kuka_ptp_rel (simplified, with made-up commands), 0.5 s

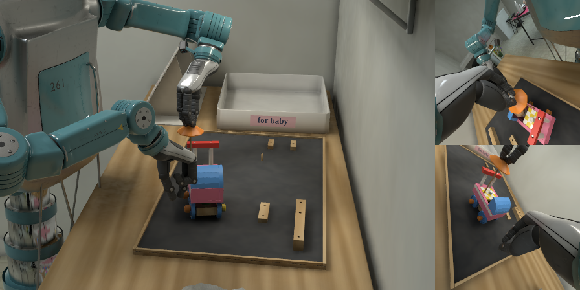R joints 60 39 -72 115 52 -60 17, 432 -61 129, 0 0 -100, 57 82 0, 0, tips 15 37 125, 16 56 125, 6 44 74. L joints 70 49 -63 120 95 -68 -29, 387 109 232, 3 -3 -100, 3 100 -3, 2, tips 15 -37 125, 24 -55 125, 6 -54 126. Torso joints 329. Base. Camera 1045 -1313 791, -36 86 -37, 92 39 1

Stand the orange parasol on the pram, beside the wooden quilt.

L: PTP_REL {A1 -0.66, A2 0.18, A3 -1.30, A4 3.67, A5 -5.49, A6 1.39, A7 2.76}
L: GRIP(0.0)
